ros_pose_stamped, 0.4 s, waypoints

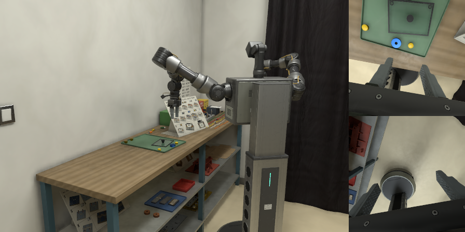R 568 -274 256, 0 0 -100, 0 -100 0, 110. L 297 474 207, 0 0 -100, 78 -62 0, 55. Base. Camera -1605 786 612, 97 -16 -20, -16 -99 0
right_pose: {position: {x: 0.5678, y: -0.2743, z: 0.2559}, orientation: {x: -1.000, y: 0.000, z: 0.000, w: 0.000}}
right_gripper: {position: 0.1100}
left_pose: {position: {x: 0.2969, y: 0.4736, z: 0.2074}, orientation: {x: 0.900, y: 0.435, z: 0.001, w: 0.002}}
left_gripper: {position: 0.0545}
base: {forward: 0.0000, left: 0.0000, turn_left: 0.000}

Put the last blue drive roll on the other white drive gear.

right_pose: {position: {x: 0.5682, y: -0.2734, z: 0.2560}, orientation: {x: -1.000, y: 0.000, z: 0.000, w: 0.000}}
left_pose: {position: {x: 0.2601, y: 0.4926, z: 0.0471}, orientation: {x: 0.890, y: 0.456, z: 0.001, w: 0.000}}
base: {forward: -0.0001, left: 0.0000, turn_left: 0.000}
